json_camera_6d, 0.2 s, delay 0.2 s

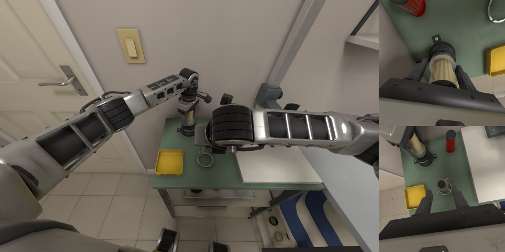R 70 46 413, 0 22 98, 100 1 -1, 46. L -3 -36 628, 0 70 72, -53 60 -59, 68. Base. Head 11 45. Camera 507, 0 -70 -71
{"right": {"position": [0.070, 0.046, 0.413], "rotation": [0.008, -0.975, 0.221, 1.000, 0.007, -0.007], "gripper": 0.046}, "left": {"position": [-0.003, -0.036, 0.628], "rotation": [0.846, 0.383, -0.371, -0.533, 0.605, -0.591], "gripper": 0.068}, "base": [0.000, 0.000, 0.000], "head": [0.200, 0.793]}

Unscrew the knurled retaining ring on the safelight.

{"right": {"position": [0.070, 0.046, 0.413], "rotation": [0.007, -0.975, 0.223, 1.000, 0.006, -0.006], "gripper": 0.046}, "left": {"position": [-0.004, -0.037, 0.627], "rotation": [0.099, 0.711, -0.696, -0.995, 0.071, -0.069], "gripper": 0.068}, "base": [0.000, 0.000, 0.000], "head": [0.200, 0.791]}
